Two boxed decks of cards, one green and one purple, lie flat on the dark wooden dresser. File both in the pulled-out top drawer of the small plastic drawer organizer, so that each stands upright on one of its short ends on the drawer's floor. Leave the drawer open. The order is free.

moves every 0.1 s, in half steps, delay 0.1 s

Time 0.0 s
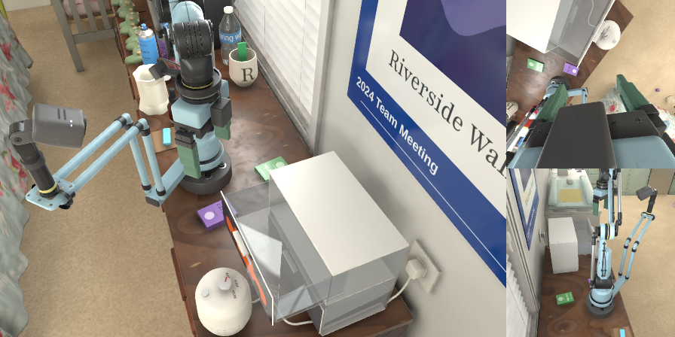C546 R474638388500600500455500410094

hold
R499510508
R497528520
R494550536
R490570552
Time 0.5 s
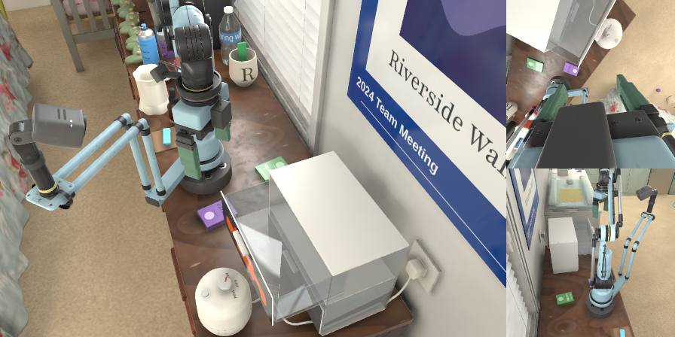C546 R473641391500600500455500410094

R488586566502496505500
R486600576507494511500
R487606580510490514500
R489608579510488519500
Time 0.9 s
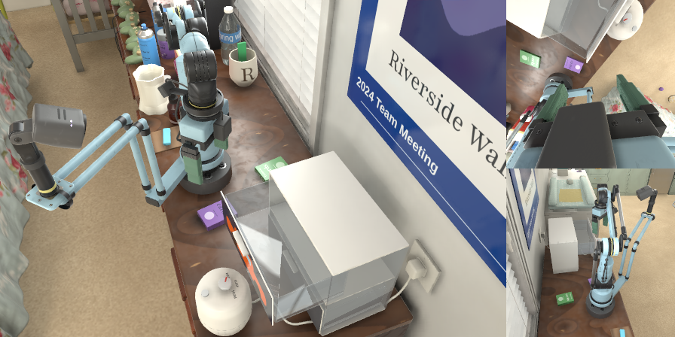C546 R471660404495600502458500409094

R492612576510484520500
R496616573509480522500
R498616565507476522500
R502616560507472522500
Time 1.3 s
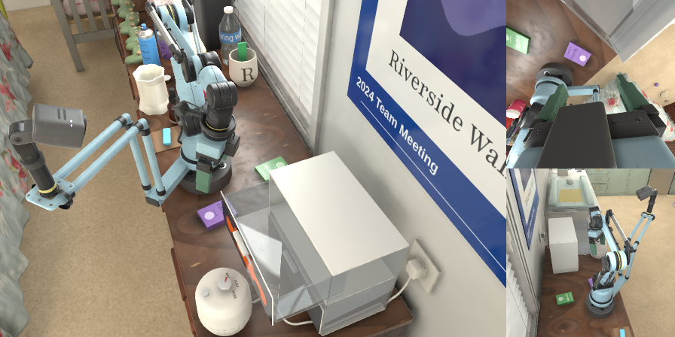C546 R469683420480598507470500405094

R504618554505470521500
R505618546503470520500
R504608535502474518500
R505596527502478513500
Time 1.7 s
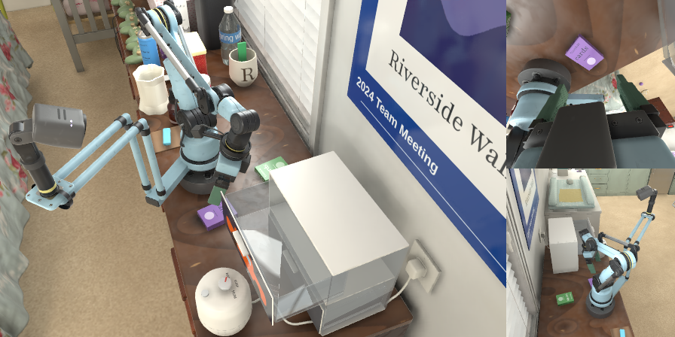C546 R470707430465593503490500401094

R506582519501484509500
R505574515501488504500
R506562508499492502500
R504546506500494500500
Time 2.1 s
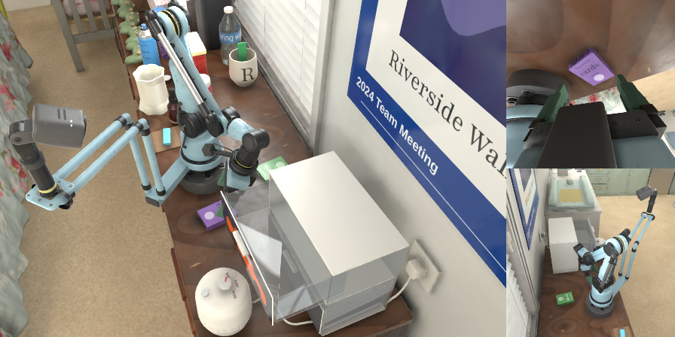C546 R471724434458591499501500400094

R503530503
hold
hold
hold
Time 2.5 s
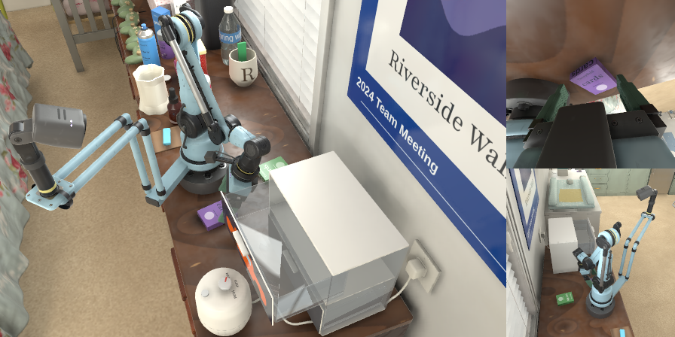C546 R471729434458591498503500400094

hold
R503504499
R505508498
R505510498
R503512499
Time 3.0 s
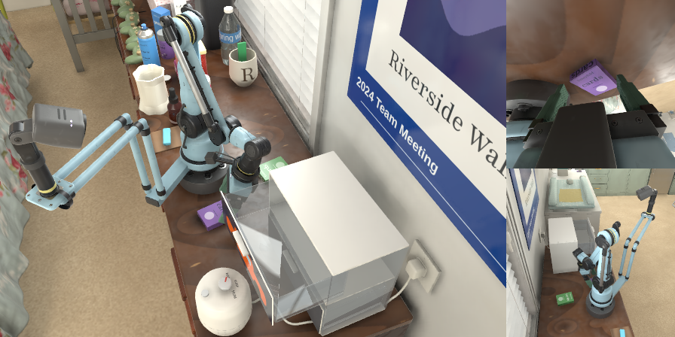C546 R472730434459591499503500400094

R500512500
R500512500
R500512500
R500512500
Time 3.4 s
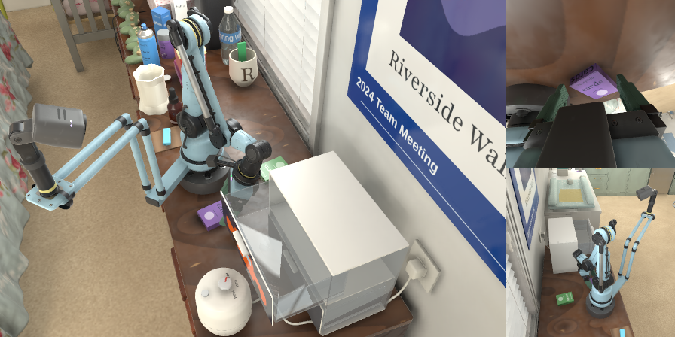C546 R472732434459591499503500400094

R500512500
R500512500
hold
hold
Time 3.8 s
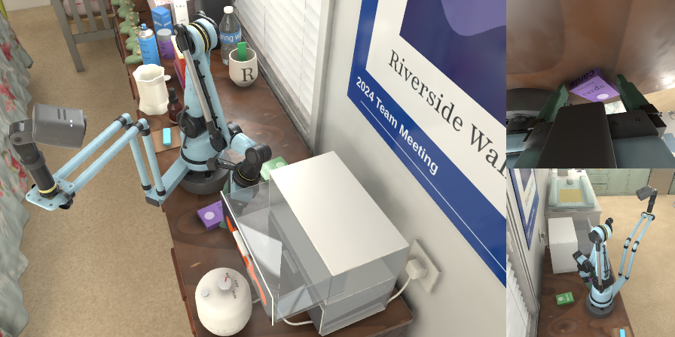C546 R472735434459591499503500400094

R500500500502500501460
R500500500500500500460
R500500500500500500460
hold
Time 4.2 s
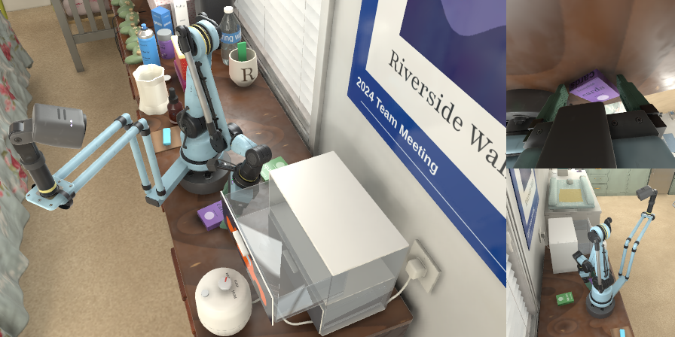C546 R472735434458591499503500400094

hold
R500500500500500500467
R500500500
hold
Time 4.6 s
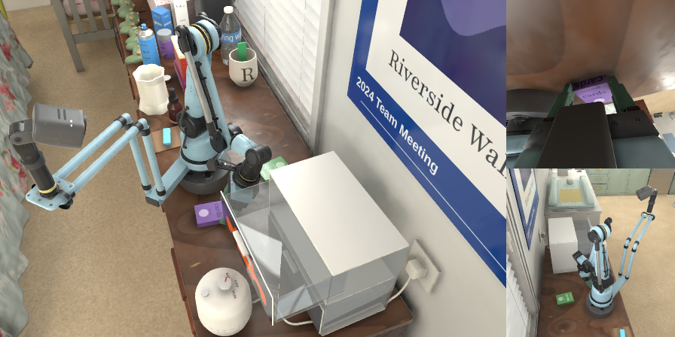C546 R472735434458591499503500400065

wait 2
R500480494501504498500
R502460488499508497500
R502440484495510496500
R502430482491510495500
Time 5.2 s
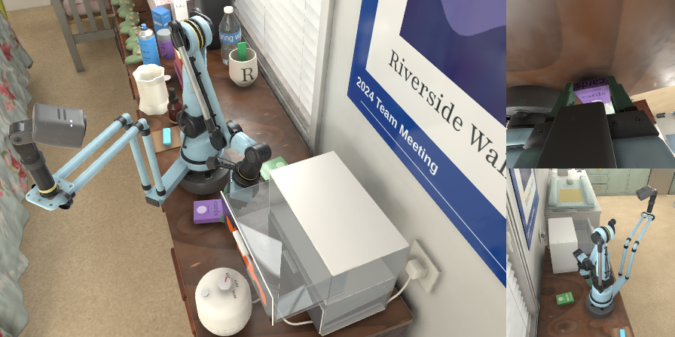C546 R472731433460591500500500400064

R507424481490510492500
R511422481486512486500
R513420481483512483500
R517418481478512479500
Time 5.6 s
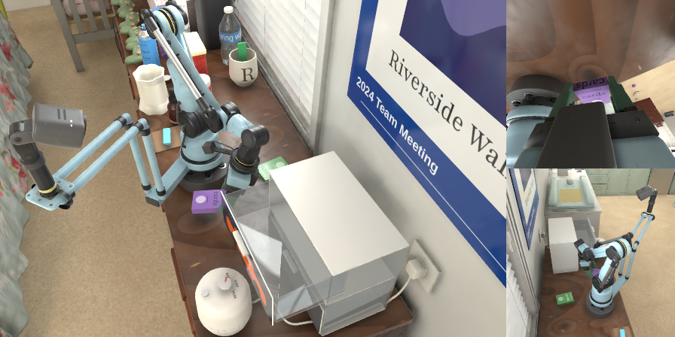C546 R473719429464593498494495400064

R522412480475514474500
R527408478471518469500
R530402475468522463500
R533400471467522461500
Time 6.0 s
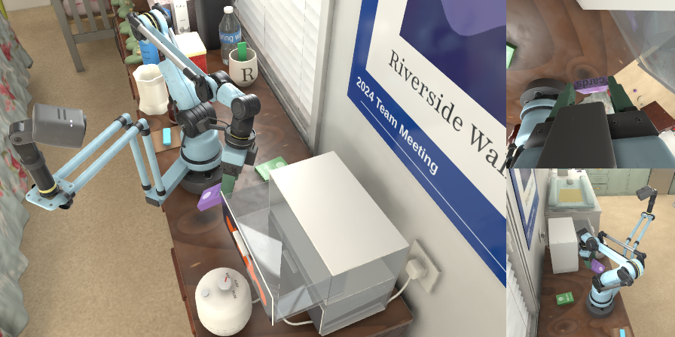C546 R478699425481597484480480404052

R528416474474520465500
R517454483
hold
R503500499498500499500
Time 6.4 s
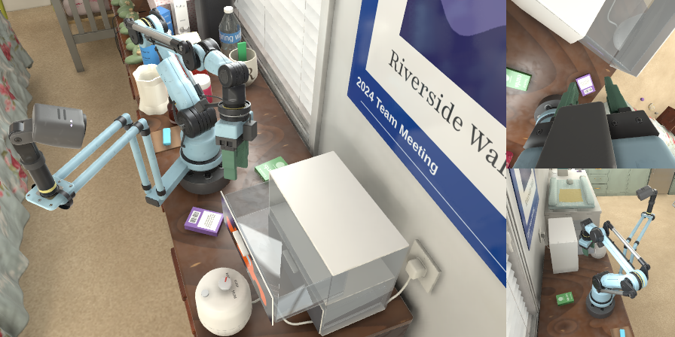C546 R483683420499595469462470412051

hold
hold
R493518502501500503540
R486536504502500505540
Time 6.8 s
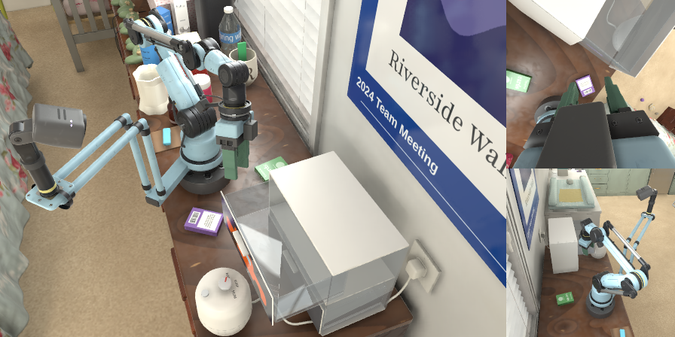C546 R483683420499595468462470412051

R476558507506494513540
R468572508512486521540
R457582508519480530540
R451584508525478536527
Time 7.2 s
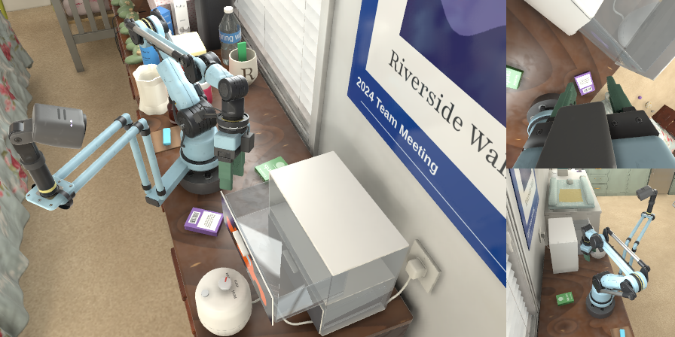C546 R479693421492596472469471410067

R450584510529478538500
R454580509529480533500
R461576509528482529500
R468570508527484524500
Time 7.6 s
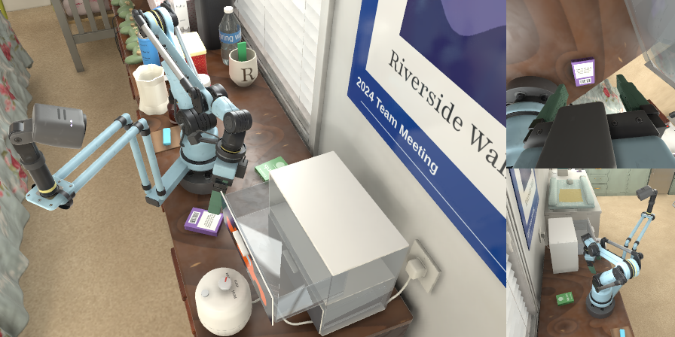C546 R470709423474595485487481403094

R476564507521486518500
R486556504515492512500
R491546501508496507500
R496536501
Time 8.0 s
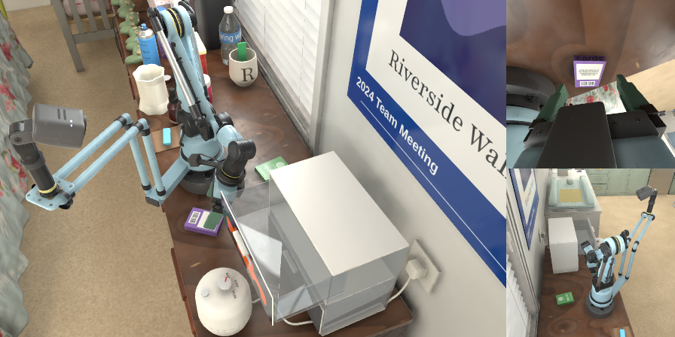C546 R464724424460592498500498400094

R497522501502500501500
hold
hold
hold
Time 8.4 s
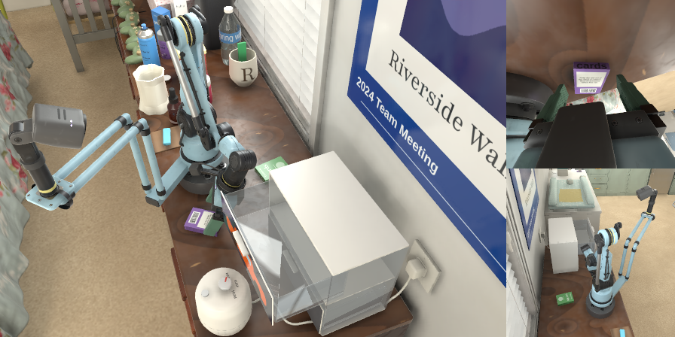C546 R463729424458591500500500400094

R501502498
R501506498
R501510498
R500512500500502500500
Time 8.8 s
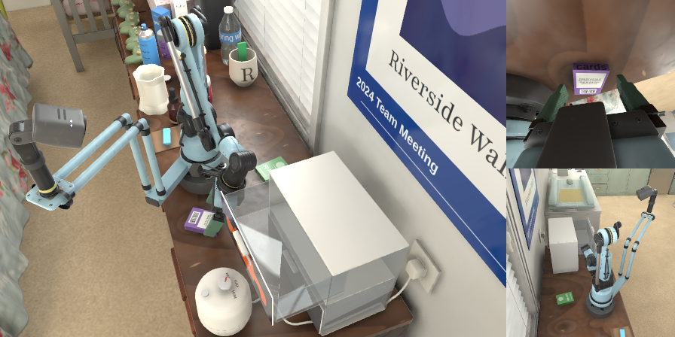C546 R463730424459591500500500400094

R500512500
R500512500
R500512500
R500512500
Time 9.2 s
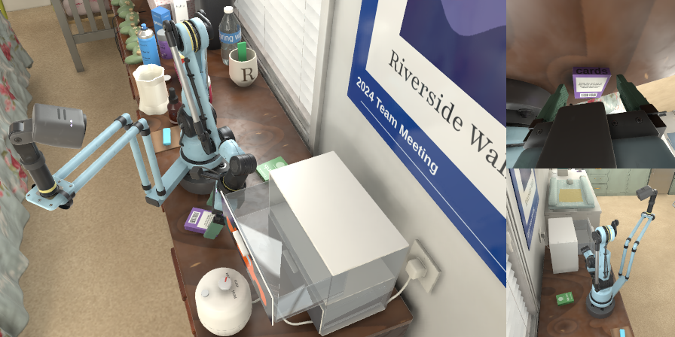C546 R463732424459591500499500400094

R500512500
R500512500
R500508500
R500504500
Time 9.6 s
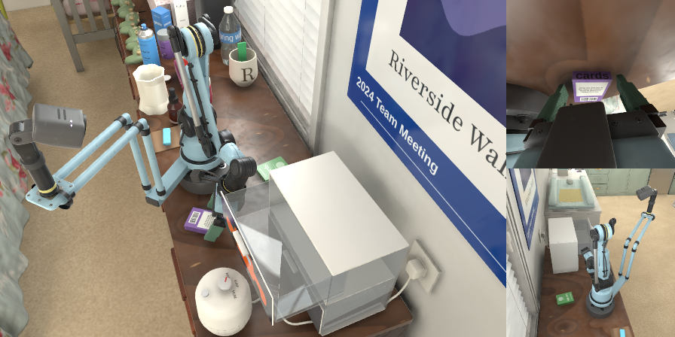C546 R463735424459591500499500400094

hold
R500500500500500500460
R500500500500500500460
R500500500500500500460
hold
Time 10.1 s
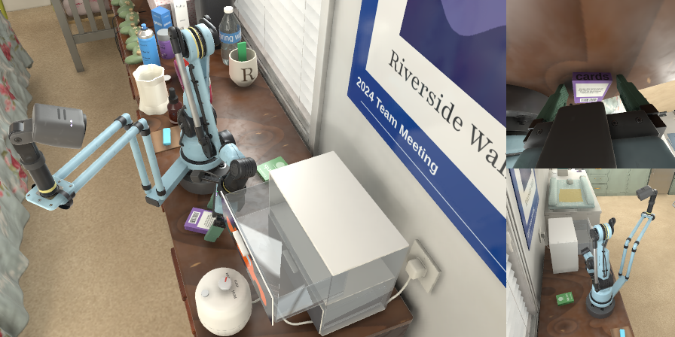C546 R463735424459591500499500400094

R500500500500500500464
hold
hold
hold
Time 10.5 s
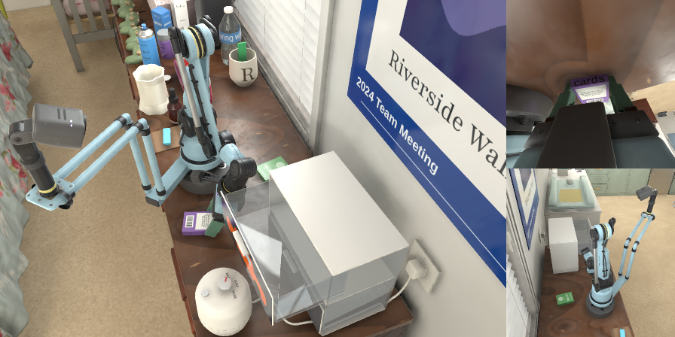C546 R463735424459591500499500400063

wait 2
R493478502498504499500
R487456502498508499500
R485442501494510498500
R488436498491512497500
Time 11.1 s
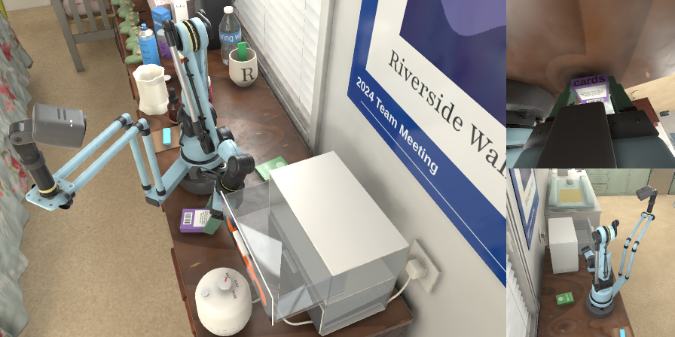C546 R462731424459591501497499400063

R488432498489512494500
R493430495486512493500
R498426493482514491500
R504424489478514490500
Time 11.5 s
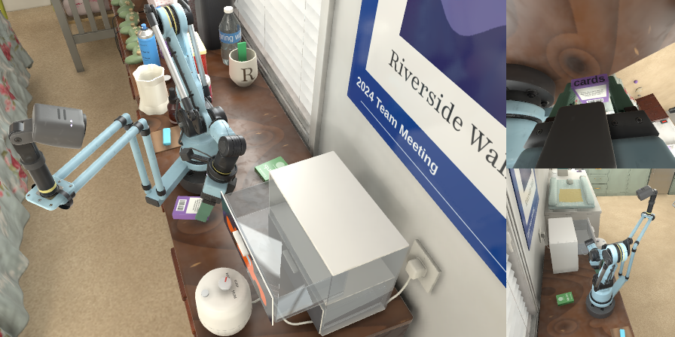C546 R460717424463593497488492401063

R507418486474514484500
R515412482467516480500
R521404478462520476500
R529396472460522469500
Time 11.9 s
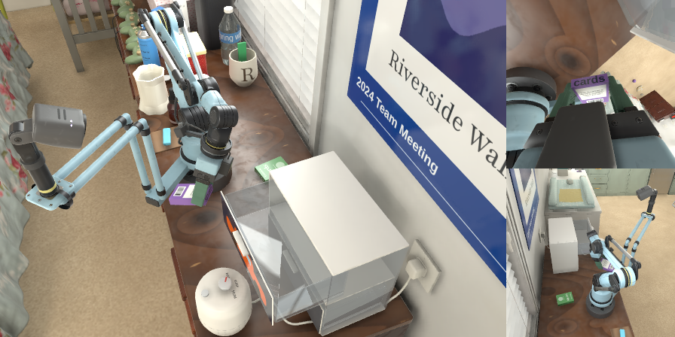C546 R461701421472595484476477406063

R538390465458522464500
R548390460457522459500
R557392452458520456500
R565396447462518453500
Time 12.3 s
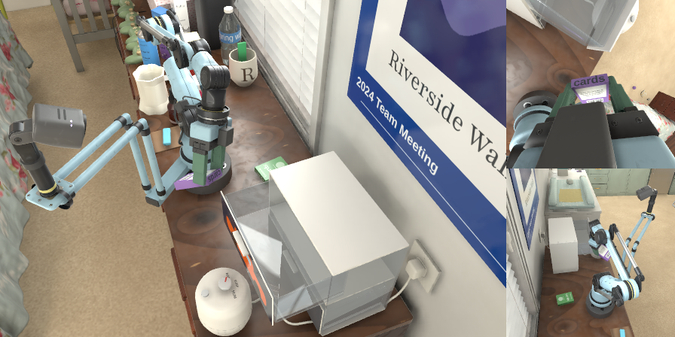C546 R468679415490591460455460420063

R569402442464518451500
R575412437467518448500
R578424430470516447500
R577442419472516446500
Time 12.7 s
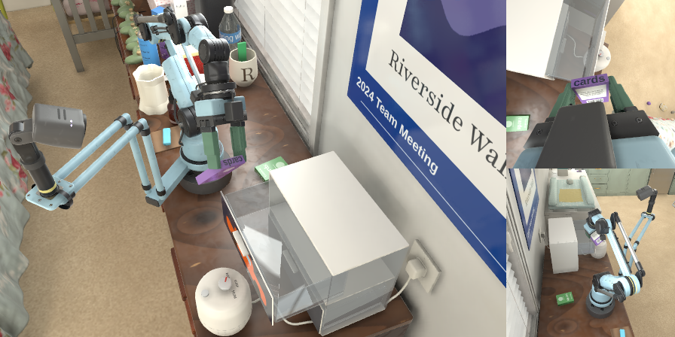C546 R482660404511578439432461438063

R574460409474518446500
R569482399476518447500
R566500392477516450500
R554514394483514458500
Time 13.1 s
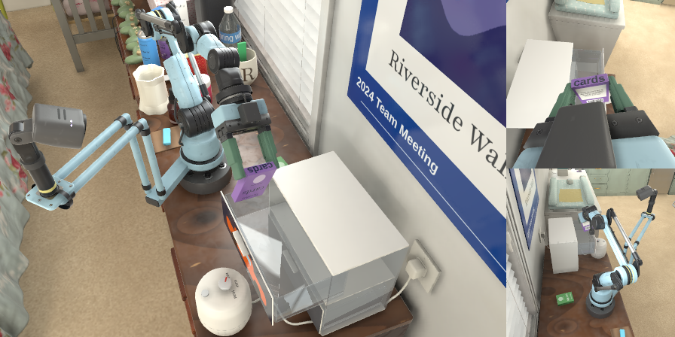C546 R497651386528558424414481453063

R545524403488510468500
R535528419492506480500
R528528433496504488500
R519524447498504495500
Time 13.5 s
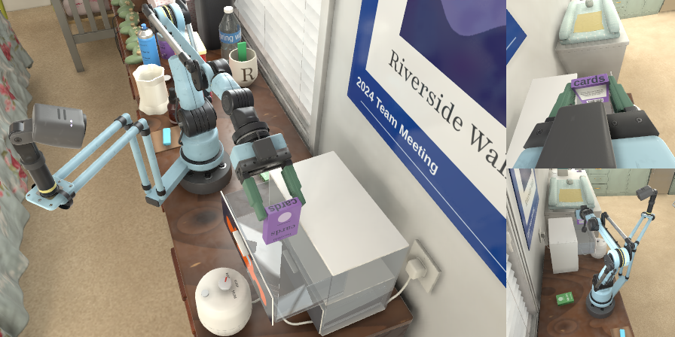C546 R506655366534543416408498461063

R514520460
R507512479
hold
hold
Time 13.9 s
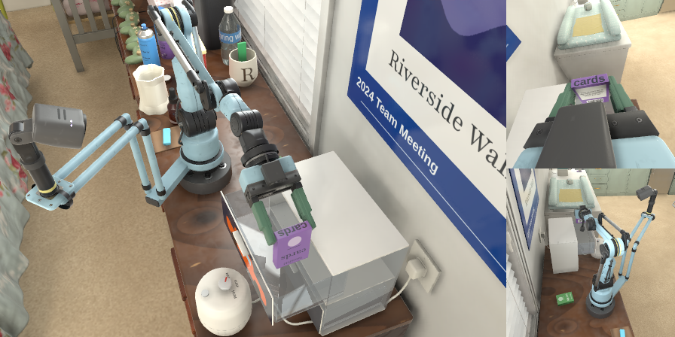C546 R509658358534541415407499463063

R500500500501500498500
hold
hold
hold
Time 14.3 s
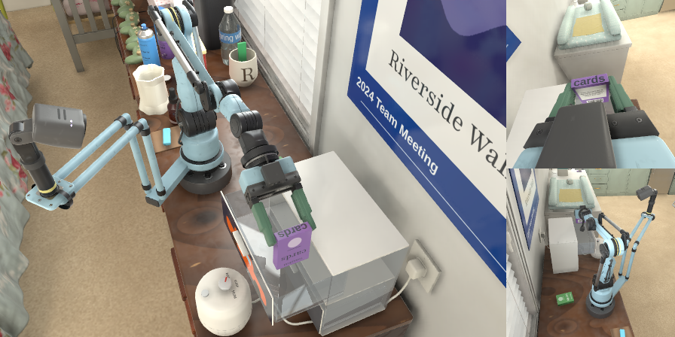C546 R509659358534541416407500463063

R501524498500502500500
R501548498
R500570500
R500580500
R500576500
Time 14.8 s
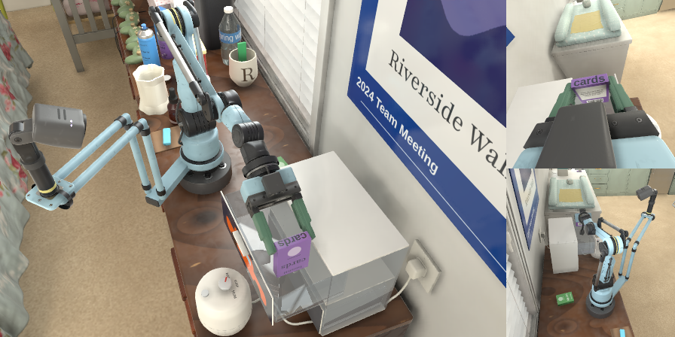C546 R509667358533541415407500464063

R500564500
R499548502
R500534500
R500520500
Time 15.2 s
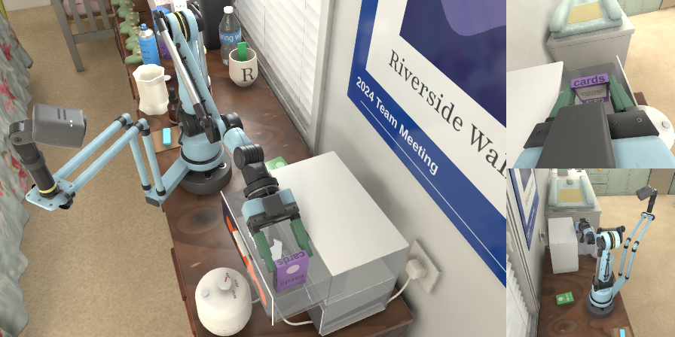C546 R509680358533541415407500464063

R500510500
R500504500
hold
hold
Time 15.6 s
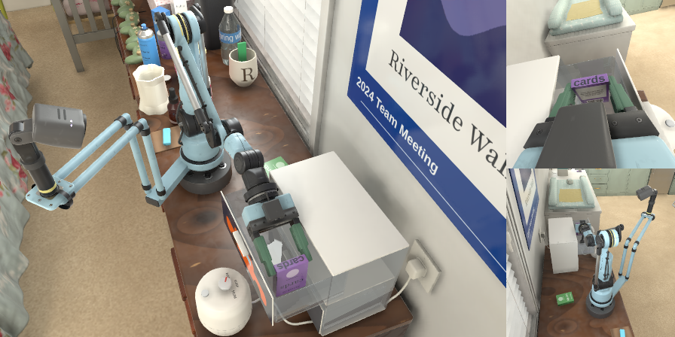C546 R509683358533541415407500463063

R500502500501500503510
R500502500499500502504
hold
hold
hold
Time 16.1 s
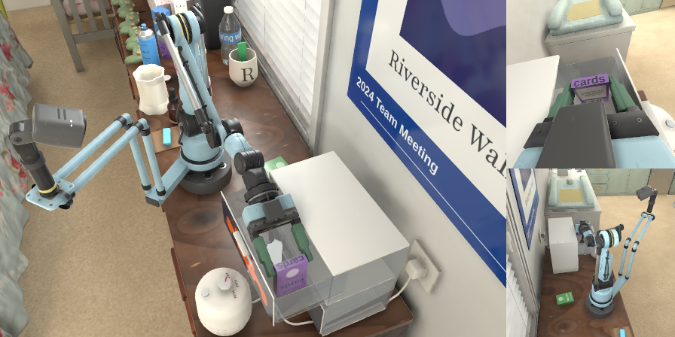C546 R509683358533541415407500463073

hold
hold
hold
hold
R500480500
